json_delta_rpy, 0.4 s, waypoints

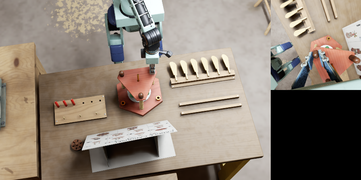R 442 42 186, 0 1 -100, 99 -12 0, 23. Base. Camera 1286 -96 1747, -43 2 -90, 14 99 -4

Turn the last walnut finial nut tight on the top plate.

{"arm": {"position": {"x": 0.8, "y": 0.4, "z": -0.1}, "rotation": {"roll": -0.1, "pitch": 0.9, "yaw": -50.7}, "grip": 0.00}}
